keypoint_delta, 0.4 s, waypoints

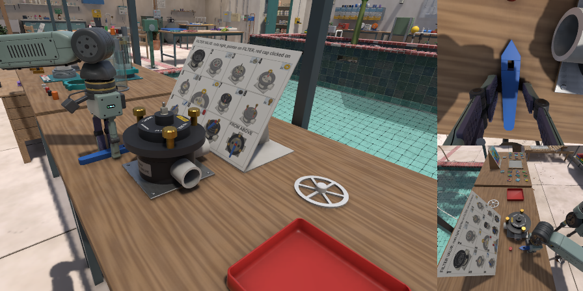R -264 310 587, 0 100 0, 69 0 -73, 40. Camera 331, 1 45 89, 100 -3 0

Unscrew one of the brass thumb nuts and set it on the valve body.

R502472494501501502497501499
